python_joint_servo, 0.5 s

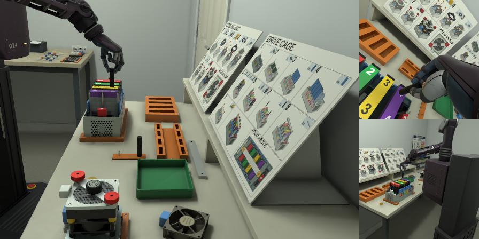R joints 120 36 -123 105 79 -46 56, 550 -83 227, 1 -1 -100, 94 33 0, 7, tips 13 27 104, 20 46 105, 6 49 106, -9 35 50, -18 34 46. Torso joints 649. Base. Camera 994 -1005 458, -20 91 -37, 97 24 6
arm.servo_j([2.099, 0.625, -2.152, 1.826, 1.370, -0.794, 0.980])
arm.gripper.move(0.007)
arm.move_thumb(0.013, 0.027, 0.104)
arm.move_index(0.020, 0.046, 0.105)
arm.move_middle(0.006, 0.049, 0.106)
arm.move_ring(-0.009, 0.035, 0.050)
arm.move_little(-0.018, 0.034, 0.046)
torso.move(0.649)
base.move(0.000, 0.000, 0.000)

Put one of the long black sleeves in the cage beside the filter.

arm.servo_j([2.151, 0.372, -2.053, 1.970, 1.305, -0.933, 1.393])
arm.gripper.move(0.000)
arm.move_thumb(0.013, 0.032, 0.103)
arm.move_index(0.019, 0.045, 0.105)
arm.move_middle(0.005, 0.044, 0.104)
arm.move_ring(-0.009, 0.035, 0.051)
arm.move_little(-0.018, 0.034, 0.045)
